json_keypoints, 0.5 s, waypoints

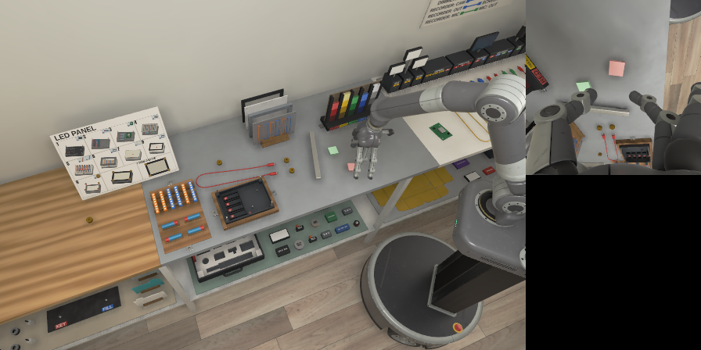R 572 -128 123, 16 2 -99, -46 89 -6, 56, tips 0 -41 176, 30 125 157, 0 39 179, -30 125 157. Base. Camera 571 852 1334, 22 -50 -84, -92 -40 0
{"arm": {"points": [552.7, -129.7, 241.5, 589.4, -161.5, 125.3, 554.3, -94.1, 120.7], "thumb": [0.0, -40.8, 175.8], "index": [30.3, 124.7, 156.8], "middle": [0.0, 38.5, 178.5], "ring": [-30.3, 124.6, 156.9]}, "base": [0.0, 0.0, 0.000]}

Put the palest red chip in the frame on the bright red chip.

{"arm": {"points": [572.6, -128.1, 169.9, 583.3, -163.6, 49.6, 561.3, -90.6, 50.2], "thumb": [0.0, -41.1, 175.9], "index": [30.3, 124.1, 157.4], "middle": [0.0, 38.6, 178.5], "ring": [-30.3, 124.5, 157.0]}}
